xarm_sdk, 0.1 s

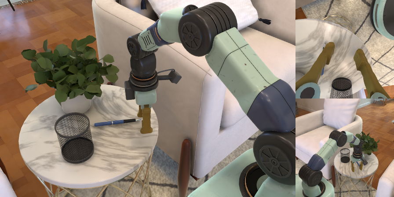R 421 -4 526, 0 0 -100, -86 50 0, 45. Camera -52 358 1104, 60 -47 -65, -62 -78 -1
arm.set_servo_cartesian([421.2, -3.8, 525.9, 179.9, -0.2, -120.2])
arm.set_gripper_position(386)

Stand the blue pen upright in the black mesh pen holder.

arm.set_servo_cartesian([453.2, -3.7, 524.1, 180.0, -0.1, -119.7])
